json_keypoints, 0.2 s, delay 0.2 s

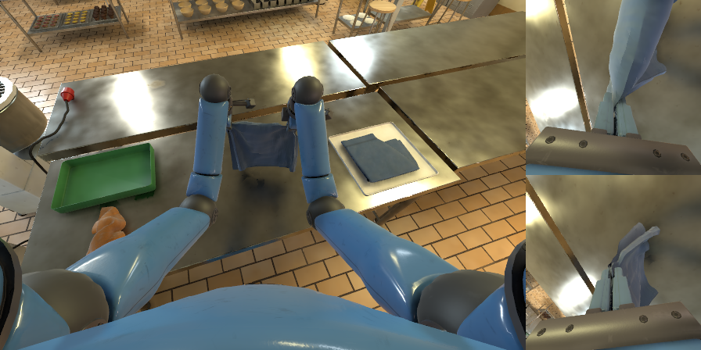R 655 -99 311, 39 6 -92, -92 -2 -39, 7. L 663 126 311, 40 2 -92, -92 2 -40, 8. Base. Head 0 57. Camera 101 0 853, 54 0 -84, 0 -100 0
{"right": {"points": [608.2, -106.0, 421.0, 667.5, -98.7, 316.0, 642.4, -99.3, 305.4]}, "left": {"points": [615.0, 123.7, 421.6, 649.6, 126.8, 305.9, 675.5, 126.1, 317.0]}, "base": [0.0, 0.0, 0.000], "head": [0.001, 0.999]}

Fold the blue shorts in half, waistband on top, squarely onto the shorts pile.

{"right": {"points": [609.8, -115.8, 425.7, 670.0, -106.5, 321.5, 646.4, -107.9, 310.9]}, "left": {"points": [608.2, 113.2, 426.1, 646.7, 118.1, 311.9, 668.8, 118.3, 322.0]}, "head": [0.000, 0.999]}
